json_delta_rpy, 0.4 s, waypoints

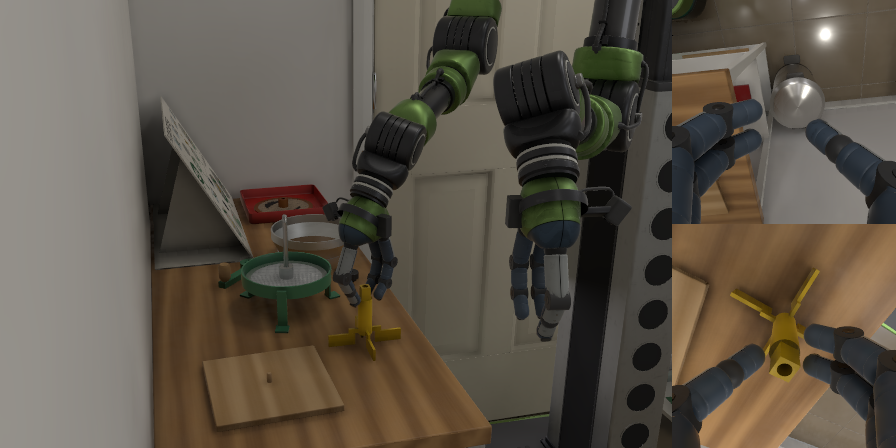R 486 258 86, 0 0 -100, -81 -59 0, 26, tips 0 -22 144, 12 22 146, -12 20 146. L 383 611 209, 0 0 -100, 17 99 0, 30, tips 0 24 146, 12 -23 147, -12 -23 147. Base. Camera 737 1267 569, -19 -92 -34, -98 20 -1

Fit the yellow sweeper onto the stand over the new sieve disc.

{"right": {"position": {"x": 0.4, "y": 0.0, "z": -11.8}, "rotation": {"roll": -0.1, "pitch": 0.1, "yaw": 0.3}, "grip": 0.12, "thumb": {"thumb_x": 0.0, "thumb_y": 5.0, "thumb_z": 1.1}, "index": {"index_x": 0.0, "index_y": -6.0, "index_z": 0.3}, "middle": {"middle_x": 0.0, "middle_y": -6.9, "middle_z": 0.5}}, "left": {"position": {"x": 0.0, "y": -0.1, "z": 0.1}, "grip": 0.24, "index": {"index_x": 0.0, "index_y": -0.3, "index_z": -0.1}, "middle": {"middle_x": 0.0, "middle_y": -0.1, "middle_z": -0.1}}, "base": {"forward": 0.0, "left": 0.2, "turn_left": 0.0}}
